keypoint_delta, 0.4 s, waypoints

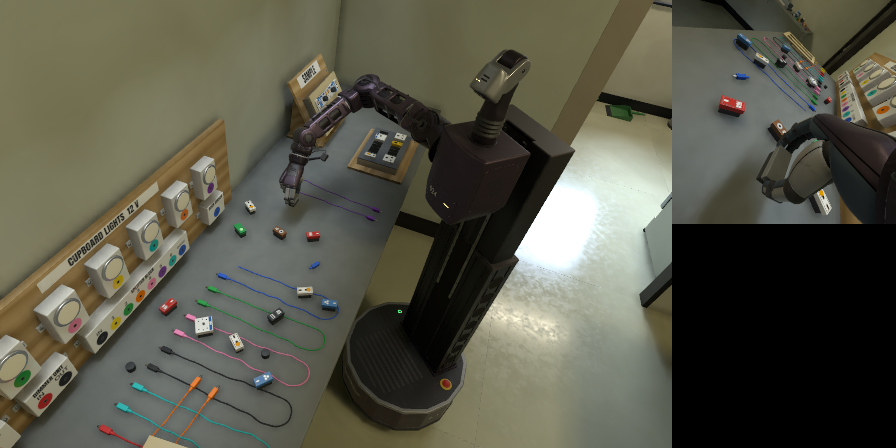R -47 937 1072, 0 100 1, -35 0 -94, 40, tips 13 13 104, 20 65 105, 6 65 105, -8 34 49, -18 33 44. Base. Camera 1026, 7 70 71, 99 -10 0

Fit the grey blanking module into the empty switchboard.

R501473500495501485505501514t501512498i500493499m500494499r500500500l500500500 B500500500
